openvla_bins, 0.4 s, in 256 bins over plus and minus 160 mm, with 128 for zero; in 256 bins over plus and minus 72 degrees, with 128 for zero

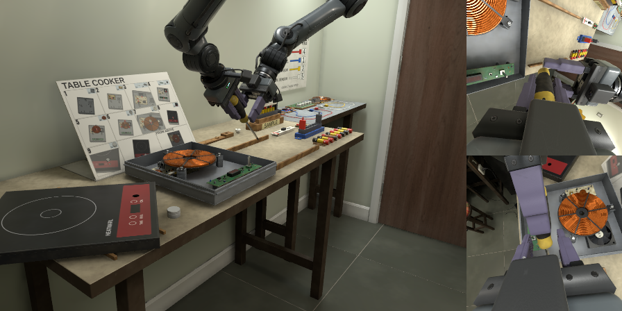R 32 -115 1082, -44 84 -32, -79 -20 58, 46. L 13 -129 1051, 43 50 75, 44 -84 31, 31. Base. Camera 1195, 2 -95 -30

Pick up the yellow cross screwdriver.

138 108 135 128 128 128 125 128 128 128 128 128 128 0 128 128 128
